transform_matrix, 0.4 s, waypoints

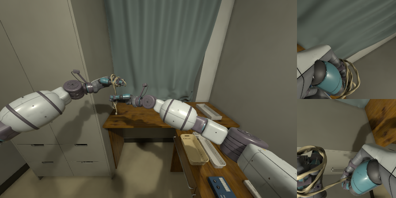R 770 235 529, -22 96 18, 84 28 -47, 0, tips 21 53 152, 30 65 154, 6 61 154. L 791 172 627, -9 -100 1, -100 9 0, 0, tips 21 -52 153, 30 -65 156, 6 -55 151. Base. Head 0 23. Camera 179 1 770, 92 0 -39, 0 -100 0
right matrix: 0.503 0.836 -0.220 0.770 -0.046 0.280 0.959 0.235 0.863 -0.472 0.179 0.529; gripper: 0.000; thumb: 0.021 0.053 0.152; index: 0.030 0.065 0.154; middle: 0.006 0.061 0.154
left matrix: -0.001 -0.996 -0.086 0.791 0.005 0.086 -0.996 0.172 1.000 -0.002 0.005 0.627; gripper: 0.000; thumb: 0.021 -0.052 0.153; index: 0.030 -0.065 0.156; middle: 0.006 -0.055 0.151
base: 0.000 0.000 0.000
head: 0.002 0.400

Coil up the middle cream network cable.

right matrix: 0.772 0.625 -0.114 0.832 -0.064 0.256 0.965 0.237 0.632 -0.737 0.238 0.535; thumb: 0.024 0.070 0.146; index: 0.029 0.053 0.149; middle: 0.007 0.055 0.151
left matrix: -0.001 -0.996 -0.087 0.790 0.002 0.087 -0.996 0.172 1.000 -0.001 0.002 0.628; thumb: 0.025 -0.081 0.140; index: 0.029 -0.040 0.145; middle: 0.006 -0.052 0.149
head: 0.003 0.398
